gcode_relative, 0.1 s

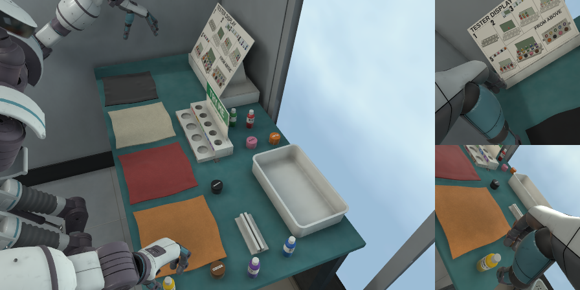R 387 -545 132, 6 -11 -99, 87 48 0, 45, tips 21 26 153, 30 91 154, 6 91 154. L 584 573 239, 0 0 -100, -100 0 0, 119, tips 21 13 152, 30 -130 154, 6 -130 154. Base. Camera 347 -915 968, 29 65 -70, 93 -37 4

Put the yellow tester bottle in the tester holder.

T1 G91 G1 X0.0 Y2.0 Z-3.5 A0.0 B0.0 C0.0 S35.6
